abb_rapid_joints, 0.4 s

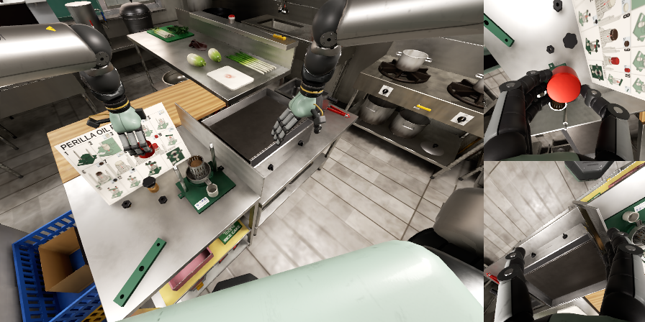R joints -41 138 42 107 -69 29 56, 514 -302 332, 0 0 -100, 0 100 0, 126, tips 0 -75 145, 23 74 147, 0 74 147, -23 74 147. L joints 116 24 -123 77 -75 27 -37, 626 215 292, -1 1 -100, 100 7 -1, 51, tips 0 34 145, 23 -27 146, 0 -35 147, -23 -27 146. Torso joints 856. Base. Camera 131 -20 727, 61 -15 -78, -24 -97 0
T_ROB_R: MoveAbsJ [-41.4,137.9,41.9,107.5,-68.7,28.8,55.9], vmax, fine, tool0;
T_ROB_R: g_MoveTo 126.1;
T_ROB_R: Set_thumb [0.0,-75.3,145.1];
T_ROB_R: Set_index [23.0,73.6,146.7];
T_ROB_R: Set_middle [0.0,73.6,146.7];
T_ROB_R: Set_ring [-23.0,73.6,146.7];
T_ROB_L: MoveAbsJ [115.7,24.3,-122.6,76.6,-75.4,27.5,-37.0], vmax, fine, tool0;
T_ROB_L: g_MoveTo 51.2;
T_ROB_L: Set_thumb [0.0,34.1,144.9];
T_ROB_L: Set_index [23.0,-27.3,146.4];
T_ROB_L: Set_middle [0.0,-34.8,147.1];
T_ROB_L: Set_ring [-23.0,-27.2,145.9];
Set_torso [856.0];
Set_base [0.0,0.0,0.0];

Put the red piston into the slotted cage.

T_ROB_L: MoveAbsJ [112.4,13.4,-118.7,73.4,-74.1,27.5,-35.7], vmax, fine, tool0;
T_ROB_L: g_MoveTo 36.4;
T_ROB_L: Set_thumb [0.0,21.6,141.8];
T_ROB_L: Set_index [23.0,-23.6,145.8];
T_ROB_L: Set_middle [0.0,-20.9,144.8];
T_ROB_L: Set_ring [-23.0,-24.4,145.7];
Set_base [-0.1,-0.1,0.0];
